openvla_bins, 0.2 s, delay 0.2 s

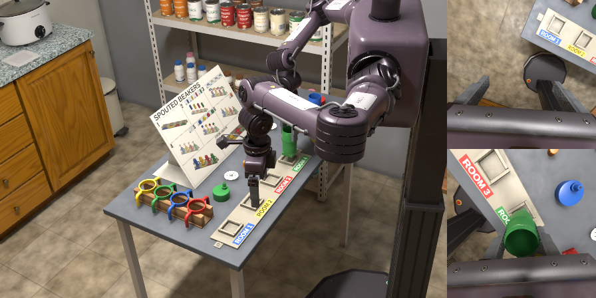R 233 -53 1873, 8 81 58, -52 -46 72, 50. L 93 101 1377, 8 81 58, 22 -58 78, 110. Base. Camera 1183, -8 -81 -58

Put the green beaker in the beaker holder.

128 130 130 128 128 128 107 128 128 128 128 128 128 255 128 128 128
